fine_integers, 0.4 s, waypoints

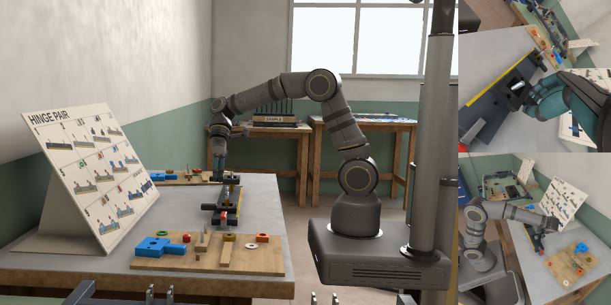R 446 -28 57, 7 2 -100, 1 100 3, 13, tips 13 27 104, 21 52 105, 6 53 105. Base. Camera 336 1143 327, 7 -98 -17, -100 -7 2
44612,-2817,5675,214,30703,383,1259,1335,2722,10393,2057,5227,10475,571,5256,10496,0,0,0

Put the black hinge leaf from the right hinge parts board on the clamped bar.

44612,-2817,5475,214,30178,491,63,1475,4646,9655,1885,4249,10192,459,4268,10071,0,-2,-3
